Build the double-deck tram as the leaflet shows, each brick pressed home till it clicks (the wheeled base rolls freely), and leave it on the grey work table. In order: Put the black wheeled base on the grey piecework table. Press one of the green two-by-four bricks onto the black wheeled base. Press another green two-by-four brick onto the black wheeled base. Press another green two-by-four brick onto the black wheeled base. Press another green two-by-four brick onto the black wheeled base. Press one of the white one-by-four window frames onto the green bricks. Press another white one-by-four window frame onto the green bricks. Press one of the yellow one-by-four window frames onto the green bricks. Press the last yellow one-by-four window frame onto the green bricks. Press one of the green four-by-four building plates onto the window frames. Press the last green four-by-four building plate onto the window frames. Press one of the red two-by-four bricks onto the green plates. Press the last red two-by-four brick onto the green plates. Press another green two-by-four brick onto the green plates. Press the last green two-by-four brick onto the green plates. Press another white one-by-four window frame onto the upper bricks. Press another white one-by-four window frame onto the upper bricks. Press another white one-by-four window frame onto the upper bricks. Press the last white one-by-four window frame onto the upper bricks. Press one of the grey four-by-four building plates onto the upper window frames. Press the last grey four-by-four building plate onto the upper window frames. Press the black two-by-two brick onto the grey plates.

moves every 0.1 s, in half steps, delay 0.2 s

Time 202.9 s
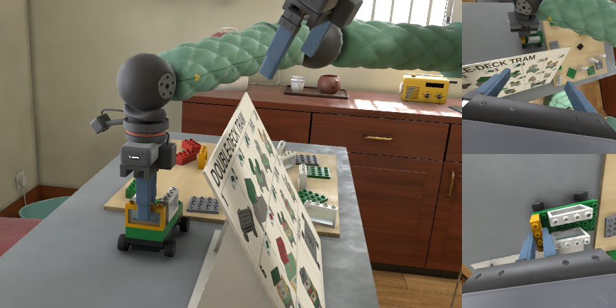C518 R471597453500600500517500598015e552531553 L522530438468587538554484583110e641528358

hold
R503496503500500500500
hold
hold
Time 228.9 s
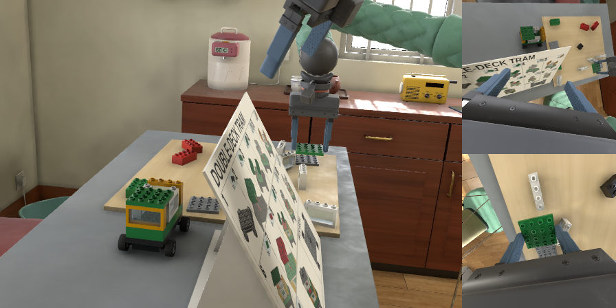C518 R550594554500600500401500512063e569517678 L522530438468587538554484583110e642528358

R400478420e449496404
R401484419499502502500e452502404
R399484415499502502500e453506394
R402484412499502502500e455510388
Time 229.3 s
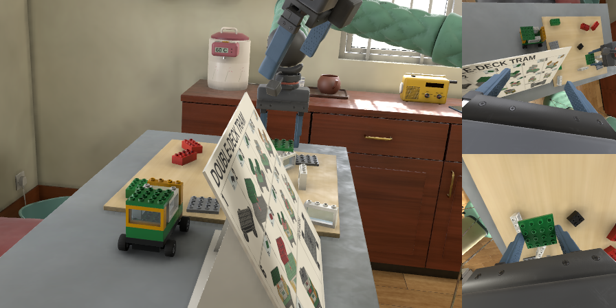C518 R530589539500600500401500513063e560514662 L522530438468587538554484583110e642528358

R406484410499502502500e459508383
R408484404499502502500
R412486402
R416486397500502503500
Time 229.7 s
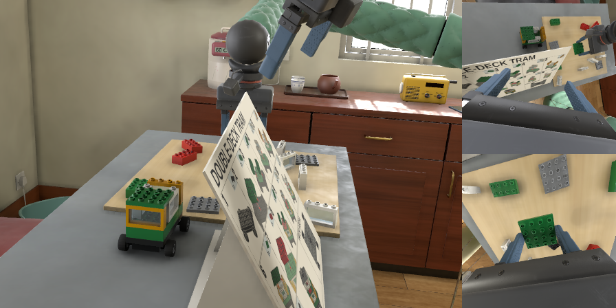C518 R509586520501600500401501514063e552513641 L522530438468587538554484583110e642528358

R420486398500504503500
R423484392
R427486396
R437494410499502502500
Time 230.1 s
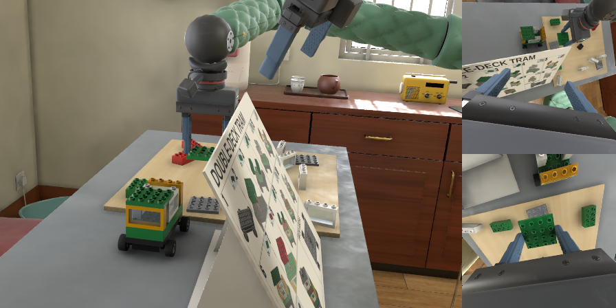C518 R491584498501600500401501516063e546515616 L522530438468587538554484583110e642528358

R447500423
R462506445
R474508463
R486510483
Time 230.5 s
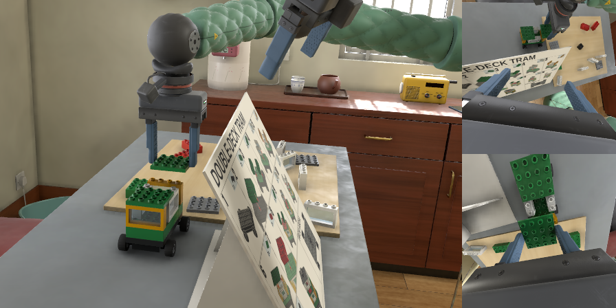C518 R478583480501600500402501517063e545519591 L522530438468587538554484583110e642528358

R495510493
hold
R502500501
hold
